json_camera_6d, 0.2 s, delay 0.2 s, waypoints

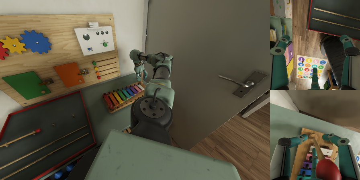R 63 -121 873, 25 63 73, 35 65 -68, 48, tips 0 -32 146, 27 16 146, -28 16 147. L -566 258 159, 0 75 66, 27 -64 72, 142, tips 0 82 147, 71 -41 147, -71 -41 147. Base. Head -75 41. Camera 591, 0 -75 -66
{"right": {"position": [0.063, -0.121, 0.873], "rotation": [0.903, -0.426, 0.061, 0.350, 0.646, -0.678], "gripper": 0.048, "thumb": [0.000, -0.032, 0.146], "index": [0.027, 0.016, 0.146], "middle": [-0.028, 0.016, 0.147]}, "left": {"position": [-0.566, 0.258, 0.159], "rotation": [-0.964, -0.177, 0.198, 0.266, -0.638, 0.722], "gripper": 0.142, "thumb": [0.000, 0.082, 0.147], "index": [0.071, -0.041, 0.147], "middle": [-0.071, -0.041, 0.147]}, "base": [0.000, 0.000, 0.000], "head": [-1.301, 0.723]}

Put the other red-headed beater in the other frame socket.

{"right": {"position": [0.064, -0.138, 0.857], "rotation": [0.903, -0.425, 0.061, 0.350, 0.647, -0.678], "gripper": 0.048, "thumb": [0.000, -0.032, 0.146], "index": [0.027, 0.015, 0.146], "middle": [-0.028, 0.016, 0.147]}, "left": {"position": [-0.566, 0.258, 0.159], "rotation": [-0.964, -0.179, 0.197, 0.266, -0.639, 0.722], "gripper": 0.142, "thumb": [0.000, 0.082, 0.147], "index": [0.071, -0.041, 0.147], "middle": [-0.071, -0.041, 0.147]}, "base": [0.000, 0.000, -0.001], "head": [-1.299, 0.724]}
